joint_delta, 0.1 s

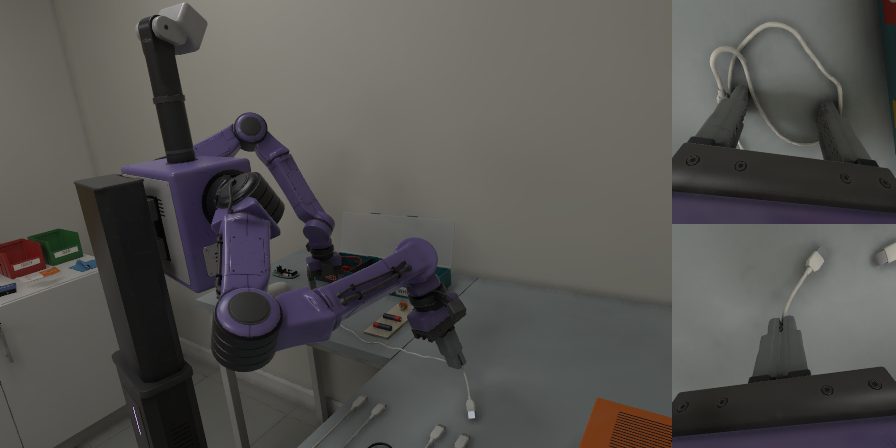R joints 122 136 48 130 17 97 71, 291 -525 71, 19 -24 -95, -97 10 -22, 2. L joints 117 -10 32 101 116 35 131, 408 13 13, 1 0 -100, 91 -42 1, 72. Torso joints 761. Base. Camera -336 -1012 573, 60 76 -26, 76 -64 -12

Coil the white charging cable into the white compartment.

R500500500500499500500498 L479542514495443533259500 B500500500
